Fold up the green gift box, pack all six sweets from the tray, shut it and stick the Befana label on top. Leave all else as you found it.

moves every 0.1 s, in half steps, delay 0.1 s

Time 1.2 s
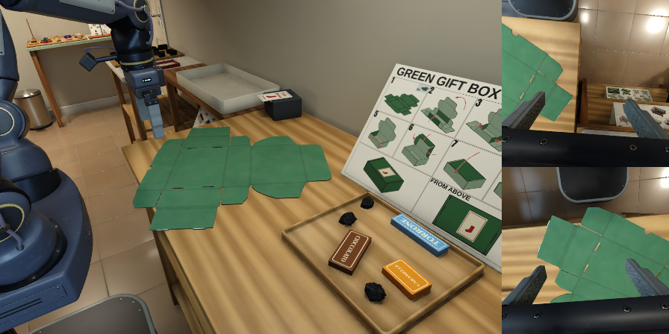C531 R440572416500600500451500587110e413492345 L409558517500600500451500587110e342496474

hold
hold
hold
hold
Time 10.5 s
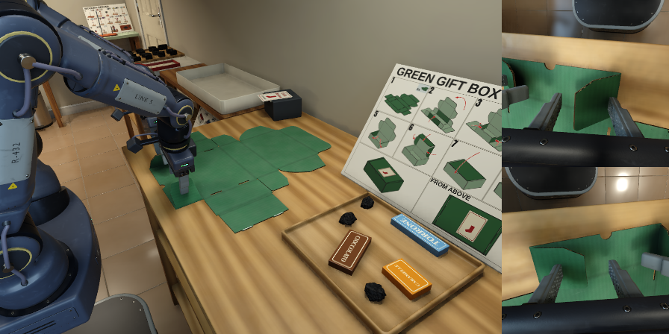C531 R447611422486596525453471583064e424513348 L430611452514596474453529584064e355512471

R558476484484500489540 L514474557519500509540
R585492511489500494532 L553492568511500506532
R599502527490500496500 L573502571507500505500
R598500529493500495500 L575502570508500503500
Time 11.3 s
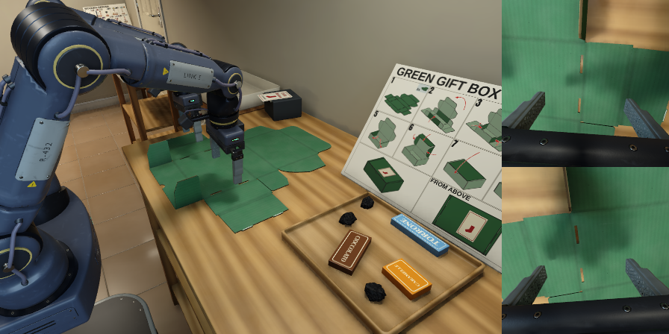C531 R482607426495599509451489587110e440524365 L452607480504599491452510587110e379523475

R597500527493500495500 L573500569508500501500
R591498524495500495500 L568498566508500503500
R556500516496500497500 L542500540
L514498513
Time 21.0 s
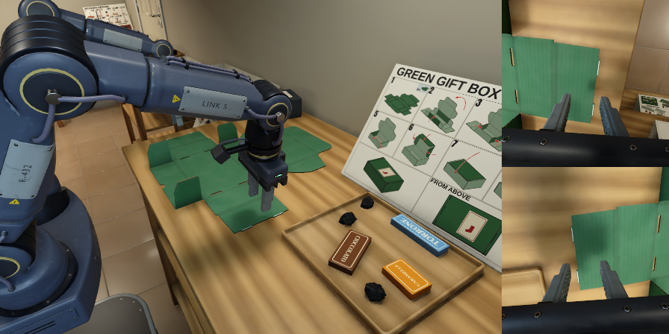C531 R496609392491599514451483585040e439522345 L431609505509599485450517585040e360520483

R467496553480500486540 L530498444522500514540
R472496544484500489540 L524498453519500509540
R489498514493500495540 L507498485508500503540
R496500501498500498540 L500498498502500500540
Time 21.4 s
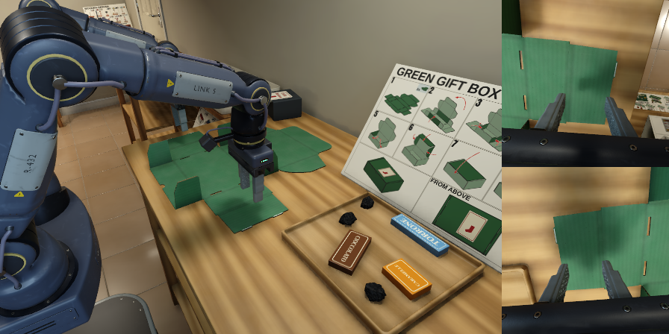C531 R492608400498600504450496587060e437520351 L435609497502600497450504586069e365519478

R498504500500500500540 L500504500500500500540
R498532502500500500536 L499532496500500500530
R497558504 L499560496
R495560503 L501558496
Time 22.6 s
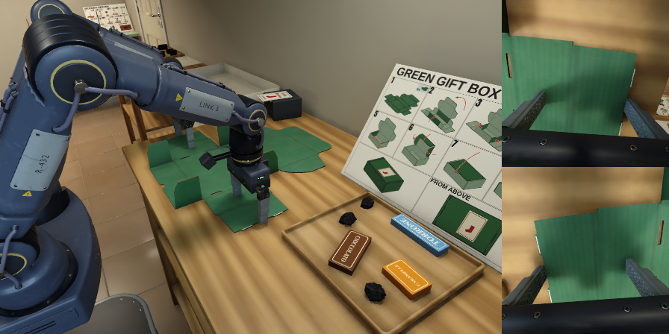C531 R490619402498600503450496587110e440522354 L437619495501600498449503586110e370521478

R490460512 L507460485
R489462518 L509462481
R489464518 L509466481
R498474502 L501474496496500497500
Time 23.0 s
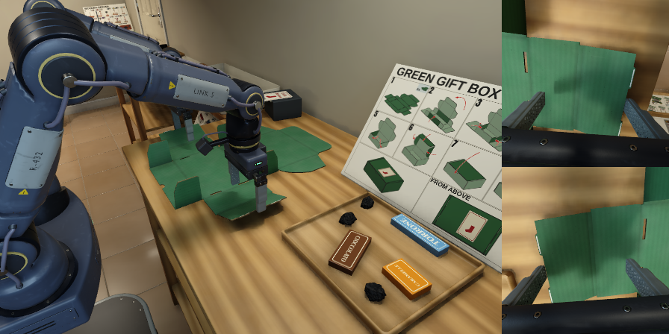C531 R489611404498600503450497587110e437520354 L438611493501600498449503586110e368519477

R509484481504500503465 L489484516494500497465
R519488463507500505500 L478486535493500495500
R524486457511500506460 L474486542489500492460
R527494452515500507460 L470494546485500491460
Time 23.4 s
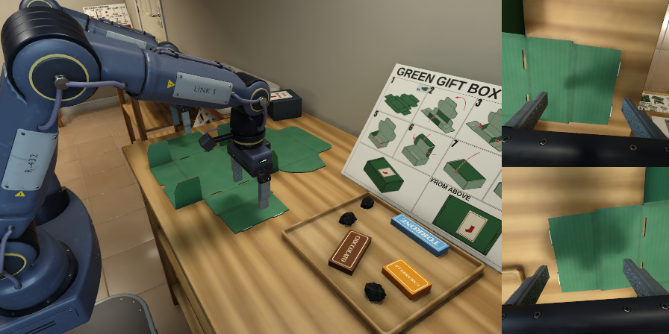C531 R493608398495600508450491586089e437520350 L435608498505600492450509586089e364519479

R527502452515500509460 L470504546485500491460
R516504468511500506466 L481504529491500494466
L494500509
hold
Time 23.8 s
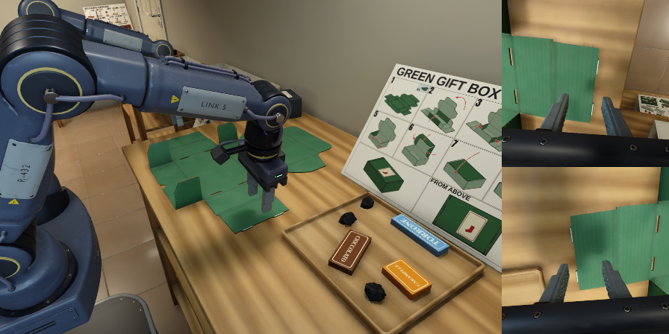C531 R496609392491598516451482585040e439522345 L431609505509599485450517585040e360520483

L498498500
R497500504496500499540 L501498494502500500540
R483498530485500493540 L516496468513500508540
R471498552476500488540 L530496444522500514540
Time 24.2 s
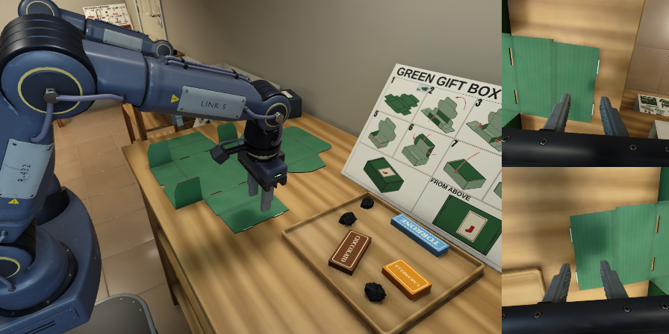C531 R495609394493599511451487586040e438521347 L432609502506599489450513586040e362520481

R475498540482498489540 L524498457517500509540
R489498514493500495540 L507498483508500503540
R498498502500500498540 L498498498502500500540
R498504500500500500540 L498504498500500500534
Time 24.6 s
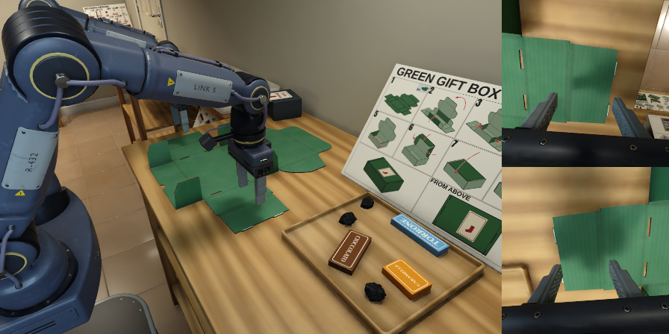C531 R492609400498600503450497586072e437520352 L435608497502600497450504586083e365519478

R498530500500500500531 L498530498
R498556502 L501556496
R496556501 L501556496
R495542503 L501544496
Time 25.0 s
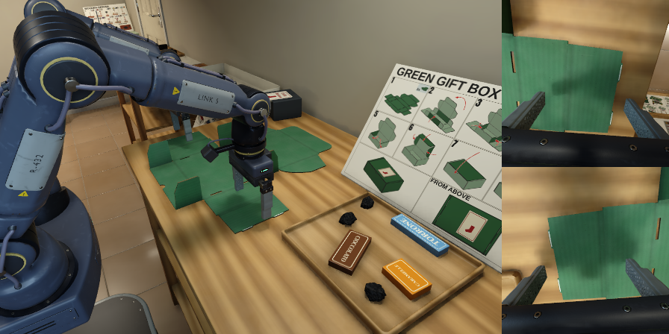C531 R492618400498600503450496586110e440522354 L436618496502600497450504586110e369521479

R495526503 L501526496
R495514503 L501514494
R496508501 L501508496
hold
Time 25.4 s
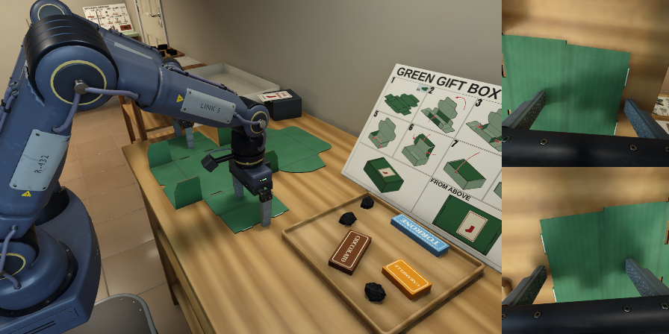C531 R492621401499600502450498586110e441523355 L436621496501600498449502586110e371522479

hold
R495504503 L501504496
R495502505 L501500494
R492500509 L504500489
R489500514 L507498483
R490488512 L507488485
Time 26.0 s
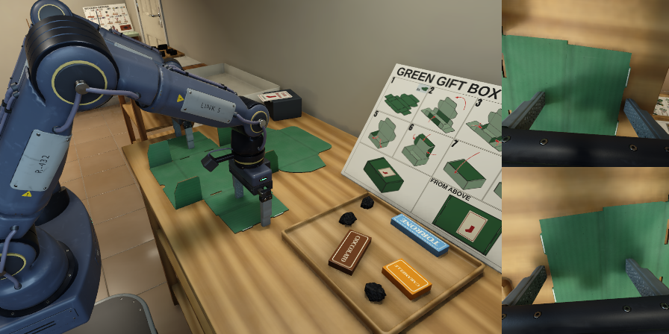C531 R491621401499600502450497586110e441523355 L436621495501600498449503586110e371522479

R492474509 L504474490
R492462509 L504462489
R490462510 L504462487
R492474511 L506474487
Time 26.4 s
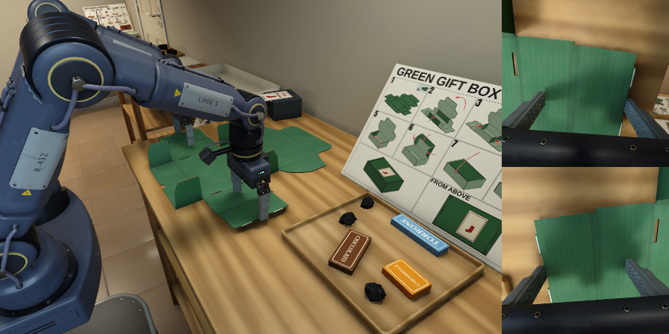C531 R491617402499600502450498587110e439522355 L437617494501600498449503586110e369521478

hold
hold
hold
hold
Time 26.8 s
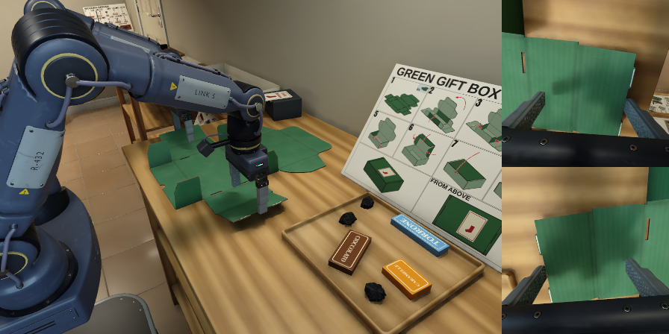C531 R490614403499600502450498587110e438521355 L437614493501600498449503586110e369520477

R490486512 L506484487
R486472520 L510472479
R484468524 L512468476
R486474520 L510474479
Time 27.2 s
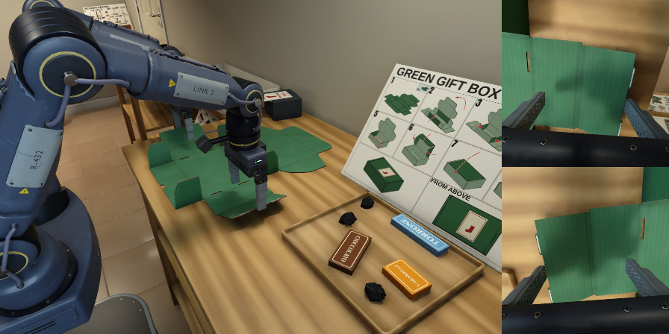C531 R490611404499600502450498587110e437520355 L438611492501600498449502586110e368519476

R503482492504500503500 L495482507496500497500
R520484467504500503465 L478486533496500497465
R527488452508500503500 L470488546492500497500
R525490451511500506460 L470490546489500494460
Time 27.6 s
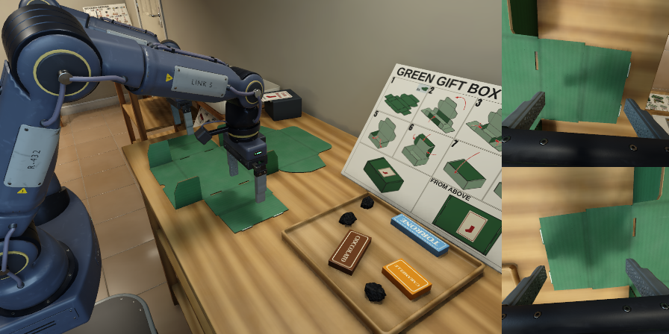C531 R491607402497600504450495586110e436520352 L437607494503600495450505586110e365518477

R527500450515500509460 L470500548487500492460
R527508452515500509460 L471508548485500491460
R518508469509500506460 L483506530491500494460
L492502511496500497466
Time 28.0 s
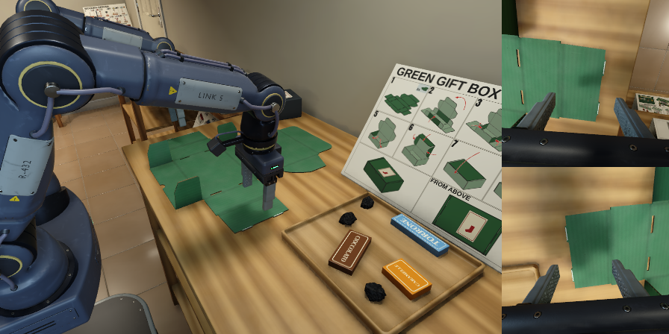C531 R497607392491599514450484585058e439522346 L431607504508599485450517585070e360520482

hold
hold
hold
hold
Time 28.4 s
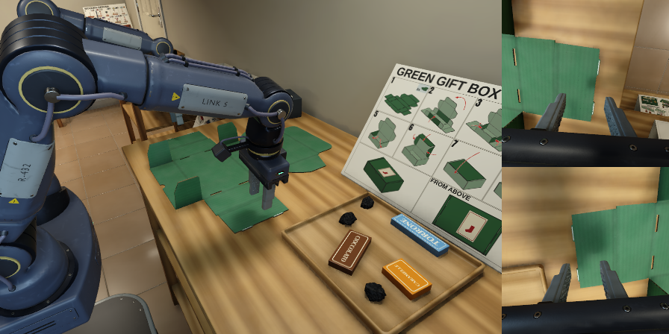C531 R497607392491599515450483585040e439522346 L431607505509598485450517585040e360520482

hold
R478504531487500492540 L515504470513500508540
R462508554478500486540e489490539 L532508447524500514540
R470504544484500489540 L526506456519500509540
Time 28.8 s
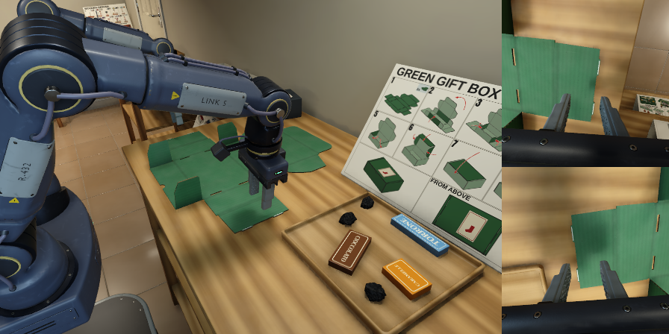C531 R494608396495599509450490586040e437521350 L433608501505599491450511586040e364519479

R489500514495500495540 L509502483508500503540
R498498502498500498540 L498498498502500500540
R498504500500500500540 L498504500500500500540
R498532502500500500540 L499532496498500500538
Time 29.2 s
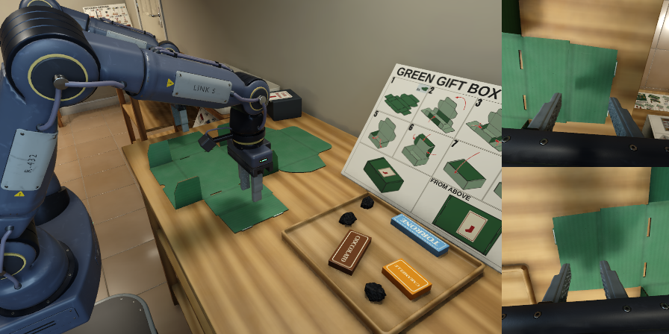C531 R492609400498600503450496586053e437520351 L435609497502600497450504586079e366519477

R497558504500500500540 L501560496
R495560503500500500536 L501560496
R495544503 L501544494
R495520503 L501518494
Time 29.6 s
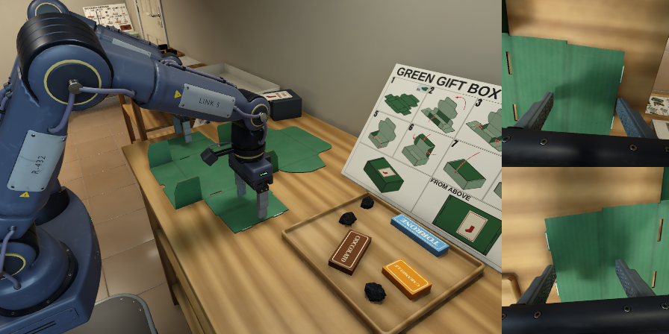C531 R492619400498600503450496586097e441523354 L436619497502600496450504586102e370522479

R495506505 L501506492
R492502509 L504504489
R489500514 L507500483
R490488512 L507488483
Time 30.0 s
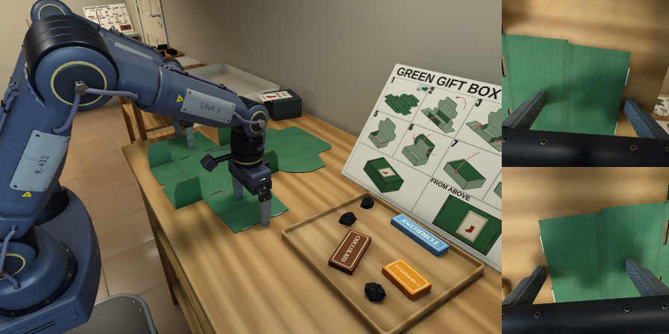C531 R491621402499600503450497586110e441523355 L436621496501600497449503586110e371522479

R492474509 L504474489
R492462511 L504462489
R490458512 L507460485
R487460518 L510462479
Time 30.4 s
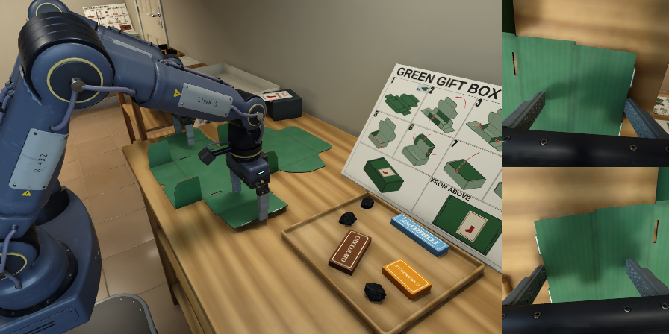C531 R490616403499600503450497587110e438521354 L437616494501600497449503586110e369520477

R486464524 L512464476
R483468528 L515468472
R483474530 L515472470
R481480529 L518478469
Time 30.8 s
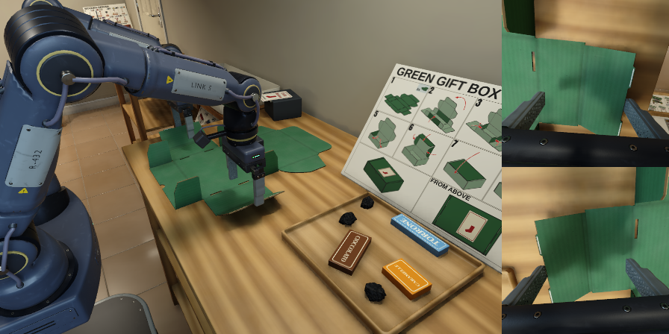C531 R488608406499600502450498587110e436520355 L439609491501600498449502586110e369519475

R483484526 L515484472
R487484516 L509484481
R490488512 L505488485
R495492507 L504492490
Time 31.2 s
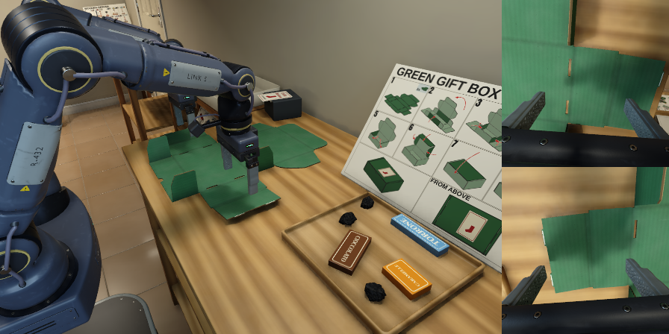C531 R485606411498600503450496586110e435519356 L442606486502600496450504586110e369518474

hold
hold
hold
R509488481 L487488518
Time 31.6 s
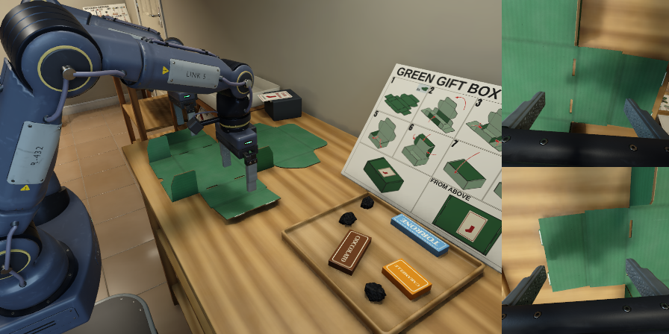C531 R485605412498600504450496586110e435519356 L443605485502600496450504586110e369518474

R521480461502500500470 L475480538500500500470
R533488437504500503500 L461488560496500497500
R541502424507500505460 L455504573493500495460
R541516428515500509460 L455516571487500492460
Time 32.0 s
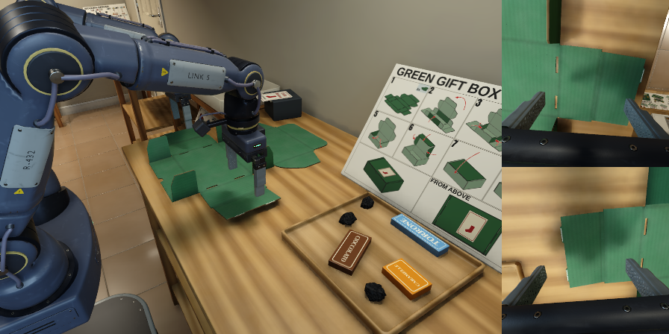C531 R492603400496600507450492586108e436519350 L436603497504600493450508586109e364518477

R535522439517500509460 L464520559484500489460
R521516463511500506460 L478514535487500492460
R506504487506500503462 L492506513494500497461
L498500500500500500500
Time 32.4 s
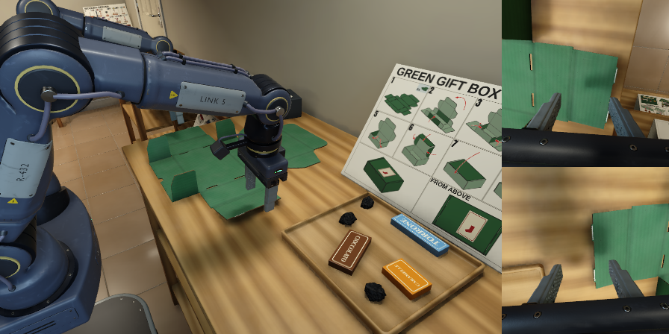C531 R497606392491598515450482585050e438521345 L431606505509598485451518585052e360520482

hold
hold
hold
R484500524498502500500 L493498529500502500500
R470500546498504500500 L487498555500504500500
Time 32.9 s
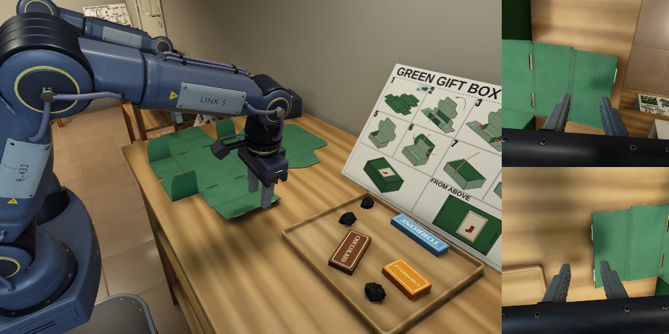C531 R496606392491598515451482585041e438521346 L431606505509598485451517585041e360520483

R475498538 L488500547
R492498513
L498498498
hold
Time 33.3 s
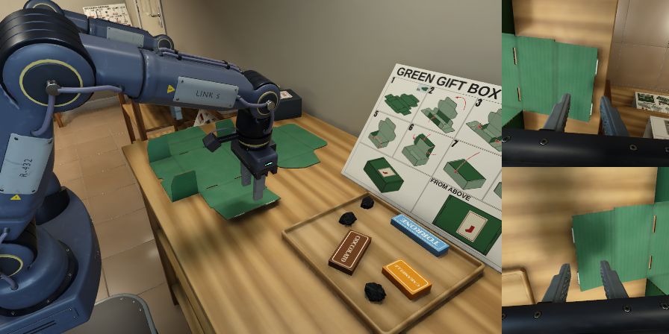C531 R493606399491599514452483586041e438521347 L429606513508598485452518586041e361521485

R498506500 L498504498
R498538500 L500536498
R498568500 L500570498
R497564504 L501566496
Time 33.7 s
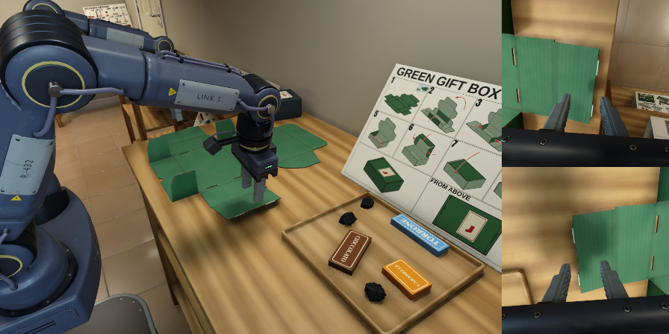C531 R493612399491599515452483586041e440523348 L429612513508598485452517586041e363523486

R493542507 L501542492
R490518512 L505518485
R489502516 L507502481
R489484514 L507484483
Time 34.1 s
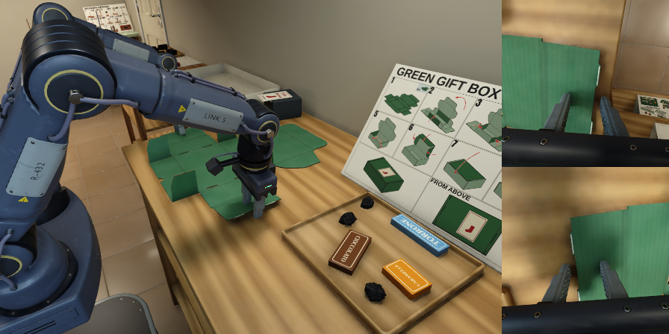C531 R491620401491599514452483586041e442524350 L430620511508598485452517586041e365524487

R492468509 L506468489
R490458512 L509458485
R488456520502500500500 L510456479
R485460526 L513460474
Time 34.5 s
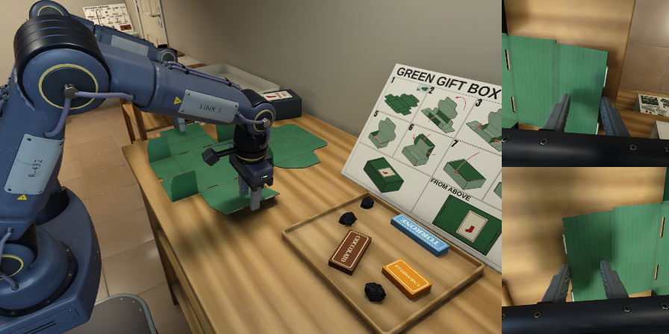C531 R490615403492599514452484586041e440522350 L432615509508599485452517586041e364523485

R483468528 L515468470
R481486529504500503500 L518484467496500497500
R481500529508500503500 L518500469492500497500
R487506518 L510504477
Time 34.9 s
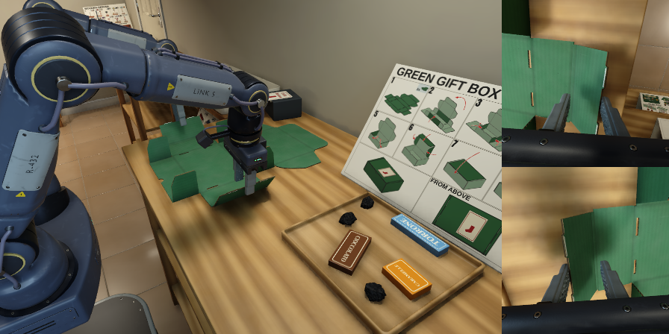C531 R488608408491598515452482586041e438521351 L434608504509598485452517586041e363521482

L504502490496500497500
hold
R496500501502500502460 L499498496498500500460
L499498496
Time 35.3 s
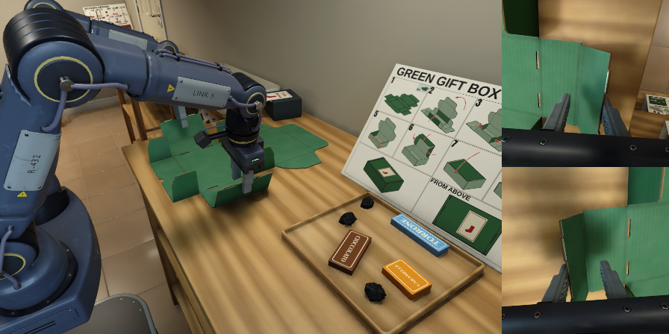C531 R486609410491598518452480586041e438521351 L436609501510598482452520585041e364521483

hold
hold
R498500502
hold
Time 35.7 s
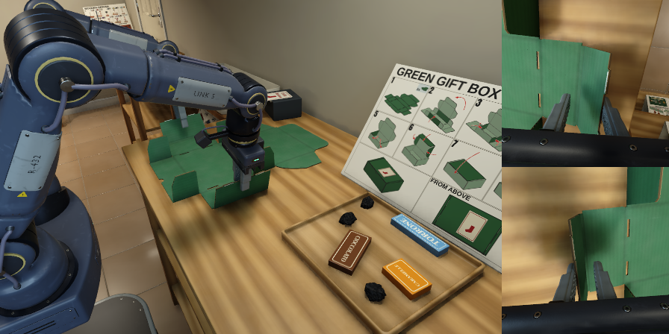C531 R486609410490598518453479586008e438521351 L436609501510598482452520585041e364521483

hold
hold
hold
hold
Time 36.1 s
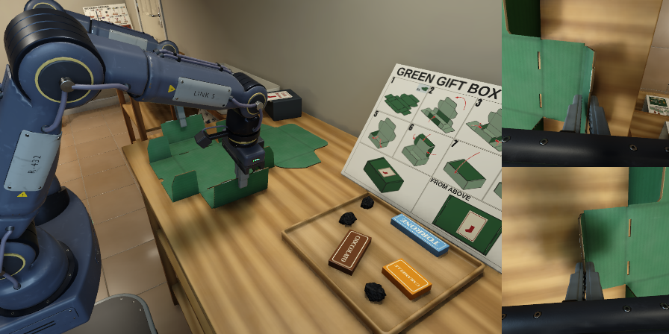C531 R486609410490598518453480586002e438521351 L436609501510598482452521585004e364521483

hold
hold
hold
hold
R510500477 L510500479
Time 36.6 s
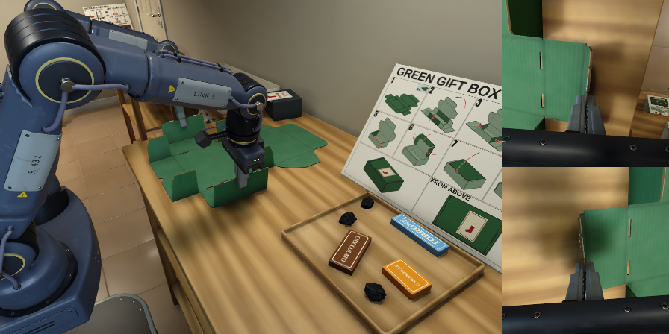C531 R486609410490598518453479586002e438521351 L436609501510598481452521585002e364521483

R519496461 L521498461502500500500
R515484470494500497500 L521484461506500501500
R501470496491500494500 L514468478508500503500
R486452520487500492500 L512450480511500506500
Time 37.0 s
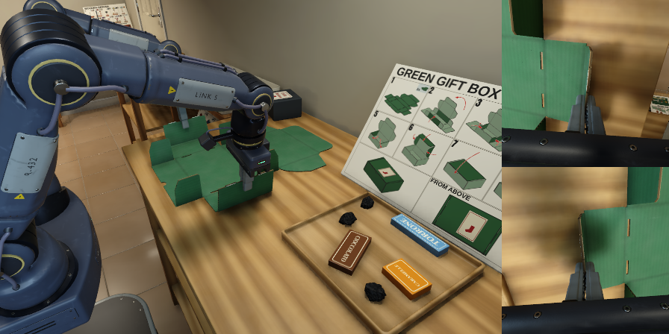C531 R489606406491598515452483586002e437520350 L439606495508599485452517586002e365520480

R480440533487500492500 L518440469513500506500
R474438544487500492500 L524440455513500506500
R468448553489500494500 L527450448511500506500
R465462559489500494500 L530462442511500506500
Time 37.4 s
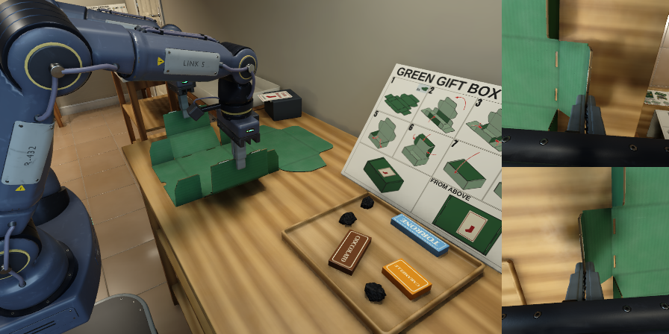C531 R485594413498600503452496588002e433518356 L443594488501600497451503587002e368517473

R465474559491498494500 L533474441510500504500
R471488548494498497500 L527488452506500503500
R481498529498500498524 L515498470502500500524
R495504503504500501500 L500504498496500497500
